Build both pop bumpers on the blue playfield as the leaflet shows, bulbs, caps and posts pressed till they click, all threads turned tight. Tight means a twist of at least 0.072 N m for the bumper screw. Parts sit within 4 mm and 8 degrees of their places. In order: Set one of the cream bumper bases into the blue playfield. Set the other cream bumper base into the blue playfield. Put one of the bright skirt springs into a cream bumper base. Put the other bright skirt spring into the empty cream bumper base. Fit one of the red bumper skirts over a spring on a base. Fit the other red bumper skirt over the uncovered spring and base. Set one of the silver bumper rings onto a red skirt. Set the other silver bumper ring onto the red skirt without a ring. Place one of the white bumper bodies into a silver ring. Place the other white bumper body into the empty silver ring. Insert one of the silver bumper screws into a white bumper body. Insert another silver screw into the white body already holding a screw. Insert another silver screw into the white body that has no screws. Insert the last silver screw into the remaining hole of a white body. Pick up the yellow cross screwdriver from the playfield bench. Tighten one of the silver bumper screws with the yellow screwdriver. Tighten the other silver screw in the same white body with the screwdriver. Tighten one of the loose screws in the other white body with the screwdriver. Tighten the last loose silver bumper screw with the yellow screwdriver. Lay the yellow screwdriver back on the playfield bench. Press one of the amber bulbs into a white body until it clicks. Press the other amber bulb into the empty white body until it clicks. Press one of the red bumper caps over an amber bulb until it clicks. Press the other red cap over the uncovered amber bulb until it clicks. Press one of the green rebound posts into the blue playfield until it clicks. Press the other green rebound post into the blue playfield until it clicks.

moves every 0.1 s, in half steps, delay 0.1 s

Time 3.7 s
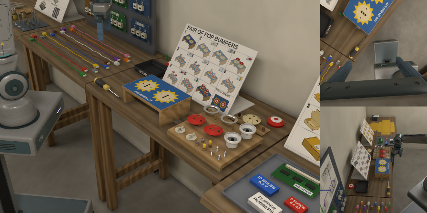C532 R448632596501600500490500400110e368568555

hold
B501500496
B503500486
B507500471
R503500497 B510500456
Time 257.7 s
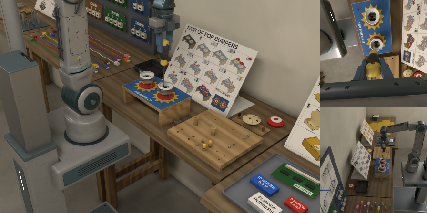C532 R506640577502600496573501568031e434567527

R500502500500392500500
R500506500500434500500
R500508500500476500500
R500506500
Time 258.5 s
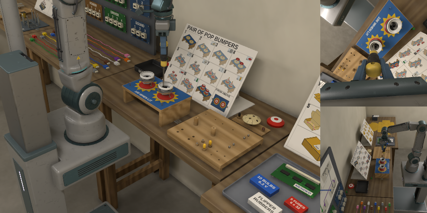C532 R506641577505600499508501600031e433567525

R501502498499614502500
R501502498499616502500
R500502497500616500500
R500502497500616500500
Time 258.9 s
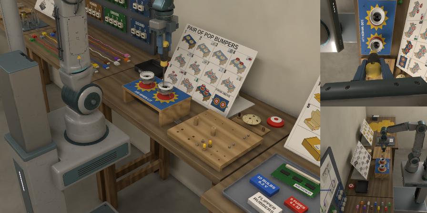C532 R506641577503600497568500573031e434567527

R500502497499616502500
R500502500499616502500
R498502499500616500500
R498502499502616501500
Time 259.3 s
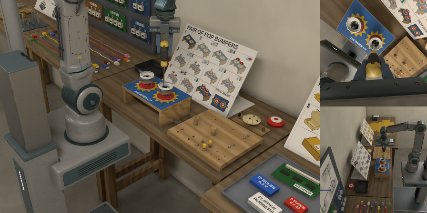C532 R506642577499600497599500484031e435567529

R498502499502616501500
R500502500500616503500
R497502500500616500500
R497502500500616500500
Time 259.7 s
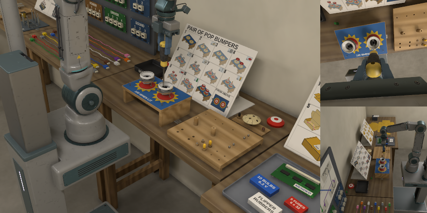C532 R506642576497600500551501414031e435567529

R498502499502616501500
R500502500502616501500
R499502502499616502500
R499502502500614500500
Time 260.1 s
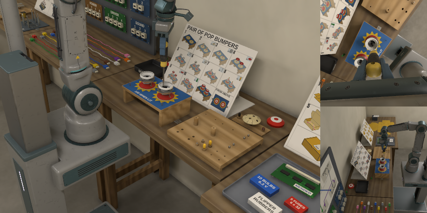C532 R505642576498600504467503406031e433567528

R500502500502614501500
R500502500502616501500
R500502503499616502500
R499502502499608502500
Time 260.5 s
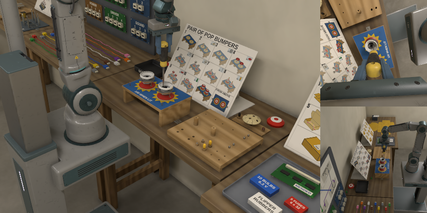C532 R505642577501600505407503464031e431567527

R500496500500568500500
R500492500500516500500
R500492500500456500500
R501496498500408500500
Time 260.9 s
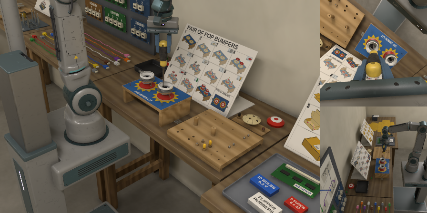C532 R505641577503600504401503513031e430567527

R500498497500388500500
R500500500500384500500
R500500500500384500500
R501500498500386500500
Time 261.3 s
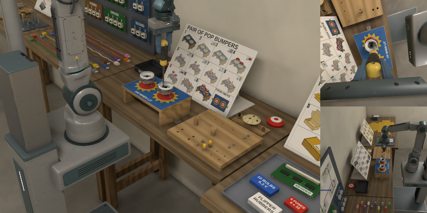C532 R505640577500600505420503441031e431567527

R501498498498386499500
R501498498498384499500
R500500500500384500500
R501500498499384502500
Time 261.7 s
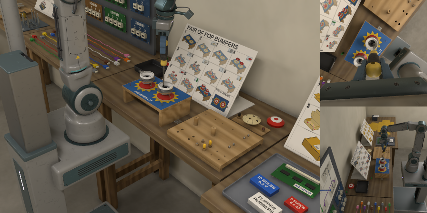C532 R505640577498600502493502400031e433567528

R501500498500384500500
R502500501500384500500
R502498501498386499500
R502498501498386499500
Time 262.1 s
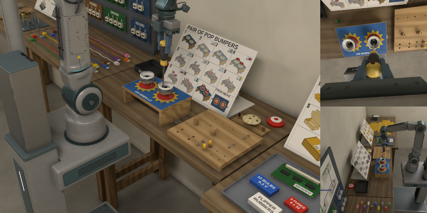C532 R506641576497600499572501431031e435567529

R500500500500384500500
R500500500500384500500
R500500500500384500500
R500500500500384500500
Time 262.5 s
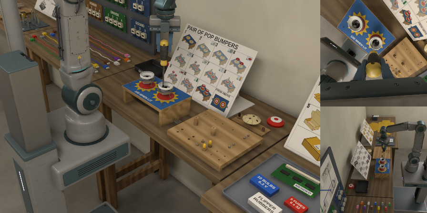C532 R506641577499600496600501499031e435567528

R500500500500384500500
R500500500500386500500
R499500502500386500500
R499500502500392500500
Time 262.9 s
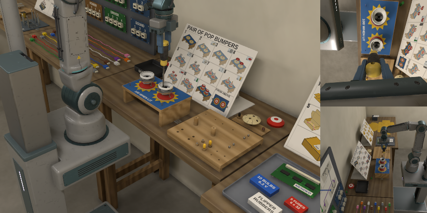C532 R506641577503600497557501582031e434567527

R500504500500432500500
R500508500500476500500
R500508500
hold
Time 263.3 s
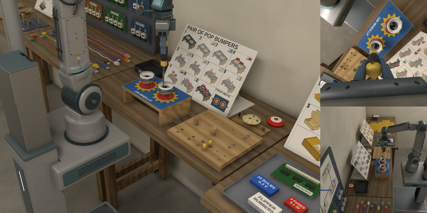C532 R506641577505600498508501600031e433567525

hold
R502508501502548501500
R502508501502596501500
R502508504501616498500
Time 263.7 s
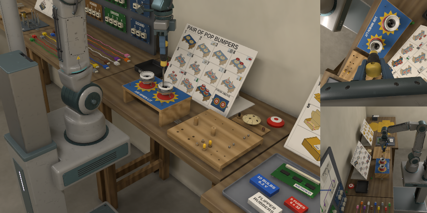C532 R506641577504600498531501595031e433567526

R500508503501618498500
R502508501501618498500
R503508500503618500500
R503508500501618498500
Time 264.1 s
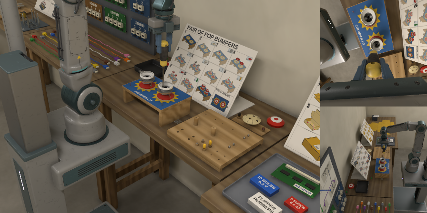C532 R505641577502600496588500548031e434567528

R502508501501618498500
R502508501501618498500
R502508501500618500500
R500508500500618500500
